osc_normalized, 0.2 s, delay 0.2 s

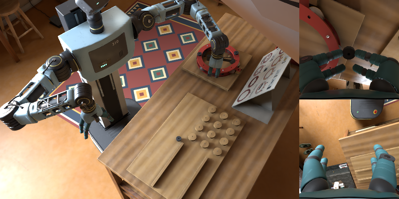R 355 -241 214, 0 0 -100, 0 100 0, 112, tips 19 -66 131, 19 66 131, -19 66 131, -19 -66 131. L 413 434 83, -1 1 -100, 55 -83 -1, 20, tips 19 18 109, 19 -19 109, -19 -16 106, -19 15 106. Base. Camera 1030 -386 1248, -49 31 -81, 62 78 -7

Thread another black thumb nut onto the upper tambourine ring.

[0.000, 0.000, 0.000, 0.000, 0.000, 0.000, -1.00, 0.000, 0.000, 0.000, 0.000, 0.000, 0.000, 0.000, 0.000, 0.000, 0.000, 0.000, 0.000, -0.004, 0.017, -0.005, -0.002, -0.004, 0.041, 0.90, 0.000, 0.000, 0.000, 0.000, 0.000, 0.000, 0.000, 0.000, 0.000, 0.000, 0.000, 0.000, 0.000, 0.000, 0.000]
